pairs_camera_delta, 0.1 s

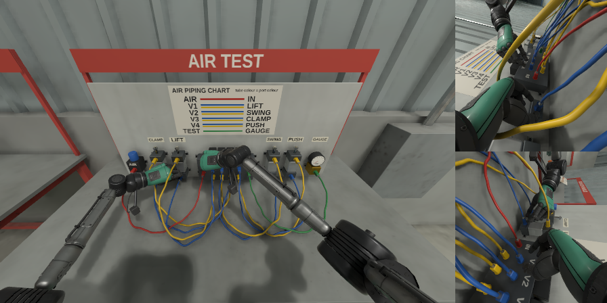R -68 67 655, 1 19 98, -100 1 1, 12, tips 15 27 124, 15 67 125, 6 43 74, -10 40 66, -22 39 59. L -232 118 692, 27 16 95, -88 43 18, 13, tips 15 -27 125, 15 -67 125, 6 -43 74, -10 -41 66, -21 -39 59. Base. Head 0 30. Camera 1395, 0 -84 -54

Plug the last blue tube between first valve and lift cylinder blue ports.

R: position x=+6 y=-1 z=-47 rotation rx=-2.0 ry=+2.5 rz=-2.0 grip=+1 thumb thumb_x=+0 thumb_y=+0 thumb_z=+1 index index_x=+0 index_y=+0 index_z=+0 middle middle_x=+0 middle_y=+0 middle_z=+0 ring ring_x=+0 ring_y=+0 ring_z=+0 little little_x=+1 little_y=-1 little_z=+1 | L: position x=-9 y=-12 z=-24 rotation rx=+0.0 ry=-0.3 rz=+0.4 grip=-1 thumb thumb_x=+0 thumb_y=+0 thumb_z=+0 index index_x=+0 index_y=+0 index_z=+0 middle middle_x=+0 middle_y=+0 middle_z=+0 ring ring_x=+0 ring_y=+1 ring_z=+0 little little_x=+0 little_y=+0 little_z=+0 | base forward=+0 left=+0 turn_left=+0.0 | head pan=+0.2 tilt=-0.1
